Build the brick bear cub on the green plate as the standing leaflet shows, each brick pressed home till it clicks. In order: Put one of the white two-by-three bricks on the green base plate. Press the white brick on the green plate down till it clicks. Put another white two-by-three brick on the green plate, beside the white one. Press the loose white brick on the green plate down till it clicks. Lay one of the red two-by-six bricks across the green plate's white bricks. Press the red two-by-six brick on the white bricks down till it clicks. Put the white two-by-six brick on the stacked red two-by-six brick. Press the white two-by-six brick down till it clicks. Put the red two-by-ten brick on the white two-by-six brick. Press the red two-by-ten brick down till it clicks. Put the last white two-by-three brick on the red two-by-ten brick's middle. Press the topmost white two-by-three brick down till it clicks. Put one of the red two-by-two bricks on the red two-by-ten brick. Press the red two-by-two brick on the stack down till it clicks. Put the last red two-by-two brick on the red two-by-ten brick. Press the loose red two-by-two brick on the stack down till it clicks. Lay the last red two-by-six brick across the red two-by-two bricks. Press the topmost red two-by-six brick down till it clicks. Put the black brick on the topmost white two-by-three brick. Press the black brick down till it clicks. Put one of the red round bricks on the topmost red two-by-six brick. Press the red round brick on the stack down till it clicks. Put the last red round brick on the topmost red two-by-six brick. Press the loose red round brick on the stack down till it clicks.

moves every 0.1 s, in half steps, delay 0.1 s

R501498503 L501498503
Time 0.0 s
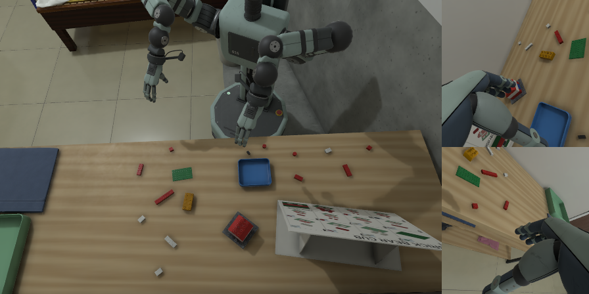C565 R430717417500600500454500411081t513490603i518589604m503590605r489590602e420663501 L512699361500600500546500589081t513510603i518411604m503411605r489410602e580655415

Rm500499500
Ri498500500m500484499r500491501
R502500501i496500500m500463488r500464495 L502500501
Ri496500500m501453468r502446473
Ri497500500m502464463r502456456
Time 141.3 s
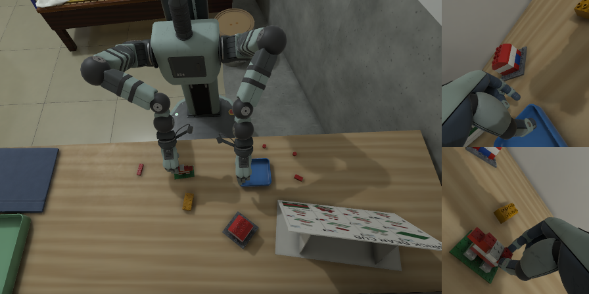C565 R447745345500600495506495400005t513526604i513550605m506537556r491535550e393669402 L508744336500600495498505600021t512485604i513438605m505464562r492466555e532659418

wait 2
R499500502t500505499i501496499
R499498502t500502500i500499500
Rt500499500i500501500
R499498502
R499494502t500499500i500501500
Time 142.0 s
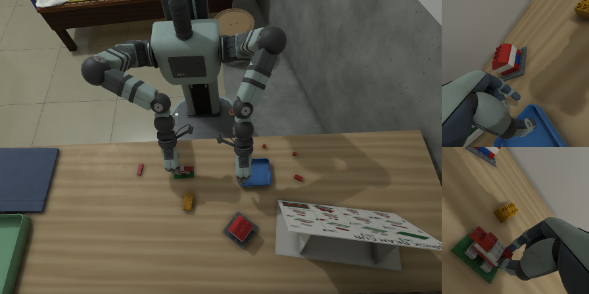C565 R447745345500600495505495400006t513525605i513552605m506537556r491535550e393669402 L508744336500600495498505600021t512485604i513438605m505464562r492466555e532659418

R499488502t500499500
R498484495506500496500t500497500i499503500
R500484487513500491500t500493500i499507500m500500502r500500502
R500492473513500491500t500492500i500509500m500500504r500499503
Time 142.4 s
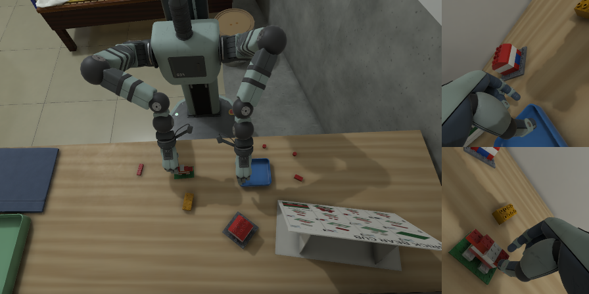C565 R447742344502600498505498400009t513523605i513554605m506537556r491535550e392668402 L508744336500600495498505600021t512485604i513438605m505464562r492466555e532659418

R501498465512500493500m500500504r500499504
R502500477i500504500m499500504r500499503
Ri500502500r500500502
Rr500500502
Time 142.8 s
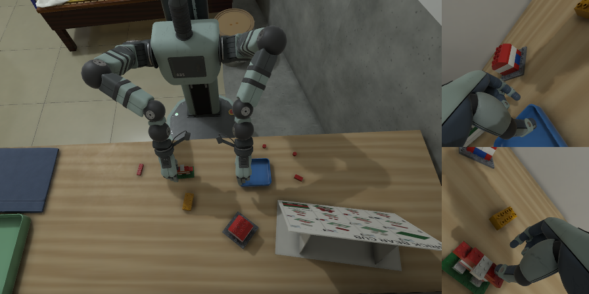C565 R448742338506600505505505400020t512516604i513562606m505537561r491534554e393671400 L508744336500600495498505600021t512485604i513438605m505464562r492466555e532659418

Rm500500501
hold
hold
R500502500
R500506500
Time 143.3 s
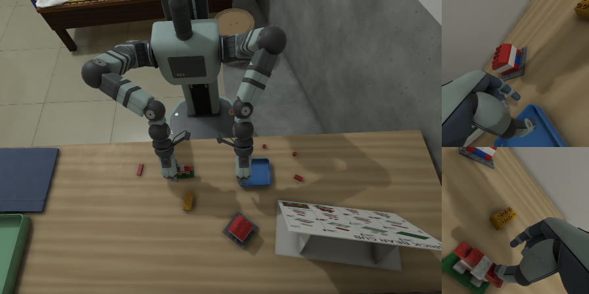C565 R448742338506600505505505400021t512516604i513563606m505536562r491534556e393671400 L508744336500600495498505600021t512485604i513438605m505464562r492466555e532659418

R499512502
R496518505
R495524506
R496528505500500500500
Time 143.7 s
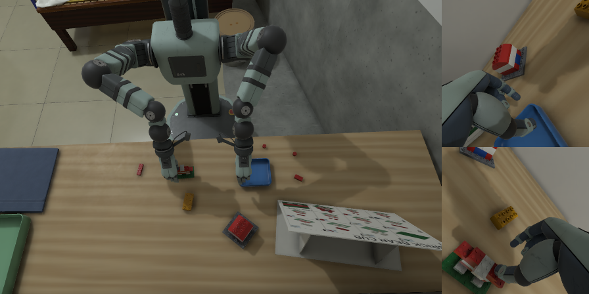C565 R448743338507600505505504400020t513517604i513563606m505536562r491534556e392672400 L508743337500600495498505600021t512485604i513438605m505464562r492466555e532659418

R496528505489500499500
R493528505479500501500
R493528505484500501500t500499501
hold
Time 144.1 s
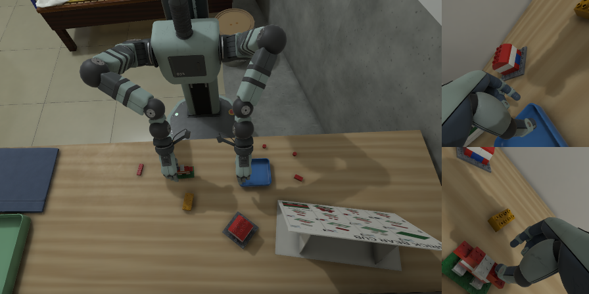C565 R447743339508600496505496400020t513517604i513563606m505536562r491534556e391671400 L508743337500600495498505600021t512485604i513438605m505464562r492466555e532659417

hold
R497522501t499497502
R498512499
R499506497
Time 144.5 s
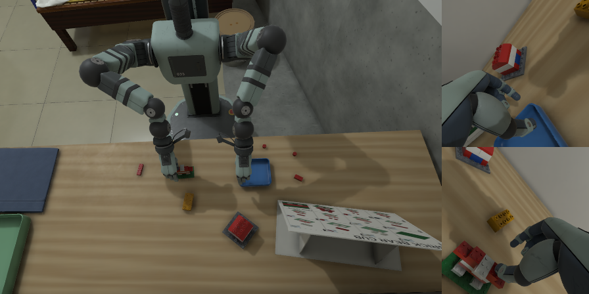C565 R447743339508600496505495400020t513517604i513563606m505536562r491534556e391671401 L508744336500600495498505600021t512485604i513438605m505464562r492466555e532659417

R500500500
R498494504
R498488504t500504500i500498500
R491484505498494499500t500506499i500497500
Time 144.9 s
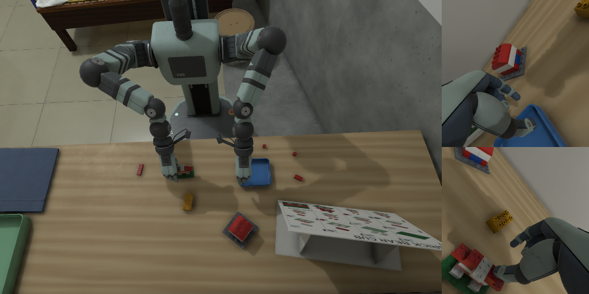C565 R448741338507600495505495400022t512515606i513562606m505536562r491534556e391670401 L508744336500600495498505600021t512485604i513438605m505464562r492466555e532659418

R483484507497486501500t500510498i500493499m500500498r500500498
R469492509497472501500t500502499i500498500m500500501r501500500e442510510
R456502512499460502500m500500501r501500500e421520513
R447508514501454503500m500500501r500500501e412526517
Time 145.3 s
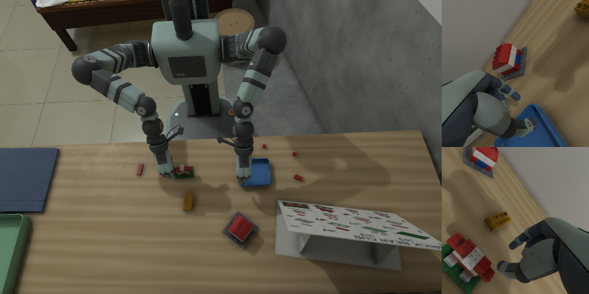C565 R443740339507600495520494402013t513522604i513558605m505536562r492534555e384670403 L508744336500600495498505600021t512485604i513438605m505464562r492466555e532659418

R444508515499450502500
R444508515499448502500
R446508516499448502500
R446508516499450502500
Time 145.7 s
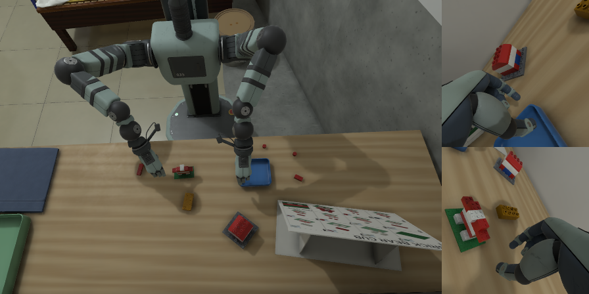C565 R430742343507600498558494419016t512520604i513559606m505536562r492534556e363677410 L508743336500600495498505600021t512485604i513438605m505464562r492466555e532659418

R446508516499450502500
R444508515497448501500
R444508515497448501500
R447508514498450504500
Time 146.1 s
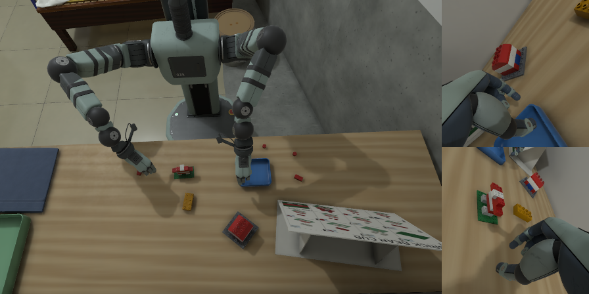C565 R418744346506600499584494446016t512520604i513559606m505536562r492534556e355681414 L508744336500600495498505600021t512485604i513438605m505464562r492466555e532659418

R448508515498452504500
R455508514497456501500
R463508513498462499500
R473508509499470502500
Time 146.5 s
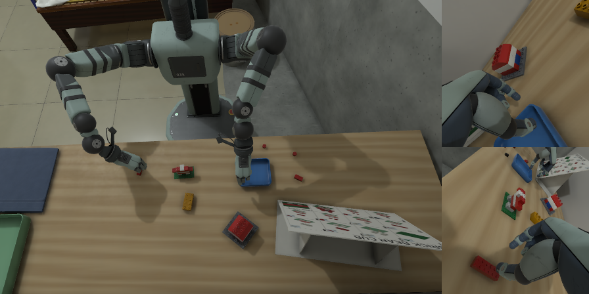C565 R409746348506600499596494473016t512520604i513559606m505536562r492534556e353681415 L508744336500600495498505600021t512485604i513438605m505464562r492466555e532659418

R481510507499480502500
R491506505500490500500
R496502503500496500500
hold
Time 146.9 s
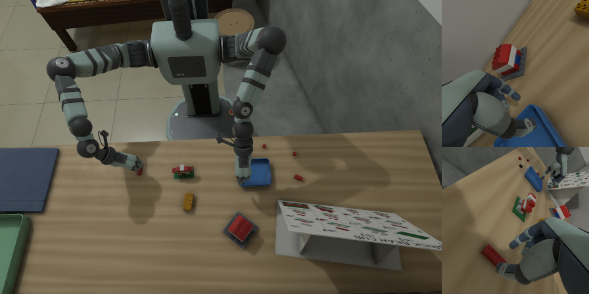C565 R405747349505600499599495485016t512520604i513559606m505536562r492534556e354681414 L508744336500600495498505600021t512485604i513438605m505464562r492466555e532659418

hold
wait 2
R503498504
hold
hold
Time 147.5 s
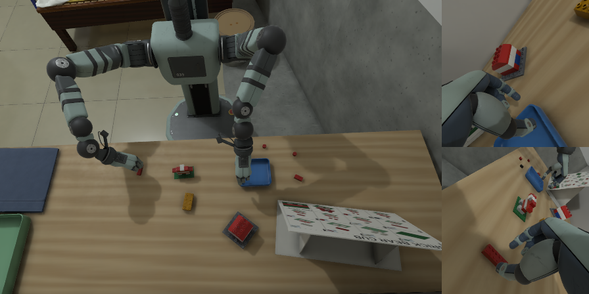C565 R405748349505600499599495486016t512520604i513559606m505536562r492534556e354681414 L508744336500600495498505600021t512485604i513438605m505464562r492466555e532659418

R502500501
hold
hold
R504506502
R506514501
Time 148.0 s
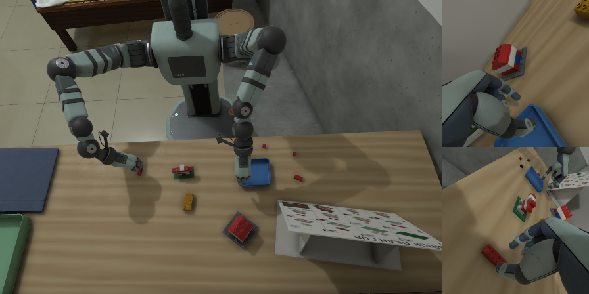C565 R405748349505600499599495485016t512520604i513559606m505536562r492534556e354682414 L508744336500600495498505600021t512485604i513438605m505464562r492466555e532659418

R506520501500502500500
R506522501
R504522502
R502520501
